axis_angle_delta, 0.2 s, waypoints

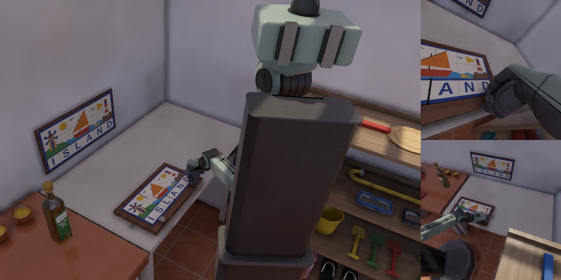R 451 203 46, 0 0 -100, 93 36 0, 16, tips 19 37 149, 31 72 150, 8 73 149, -14 52 67. Base. Camera -720 222 1145, 81 -5 -59, -1 -100 8

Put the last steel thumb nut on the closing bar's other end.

position: 0.1 0.0 0.0; rotation: 0.00 0.00 -1.00 9.8; gripper: 0.1; thumb: 0.3 1.7 -0.5; index: -0.2 -0.8 -0.3; middle: 0.0 -0.7 -0.3; ring: 0.0 -0.1 0.0
base: 0.0 0.0 0.0
